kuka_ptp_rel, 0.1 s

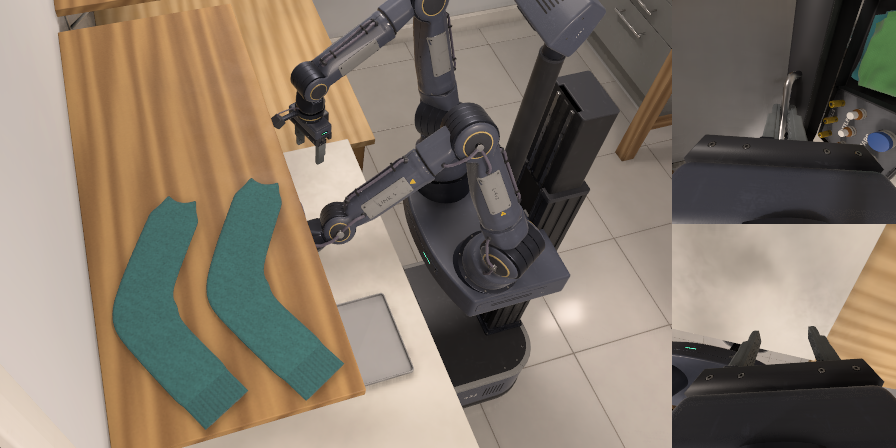R joints -25 12 -18 104 -17 68 -6, 407 -216 172, 0 1 -100, 35 -94 -1, 69. L joints -59 43 -61 101 -10 -9 -62, 651 119 240, 92 0 -40, -40 -1 -92, 10. Torso joints 462. Base. Camera 724 866 1466, -20 -54 -82, -95 30 3

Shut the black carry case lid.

L: PTP_REL {A1 -0.41, A2 0.01, A3 -0.34, A4 0.61, A5 0.13, A6 -0.38, A7 0.01}
L: GRIP(7.0)
